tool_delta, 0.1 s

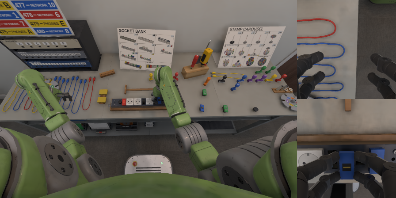R 73 721 399, 0 100 0, 100 0 3, 19, tips 18 -17 146, 18 18 146, -18 18 146, -18 -17 146. L -499 669 326, 0 100 0, -1 0 -100, 74, tips 18 45 146, 18 -45 147, -18 -45 147, -18 45 147. Base. Camera 794, 0 87 49, 100 0 0

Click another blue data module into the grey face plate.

R500500502500500500485t500506498i500490497m500491497r500509497 L500500500500500500499t500499500i500501500m500500500r500500500 B500500500
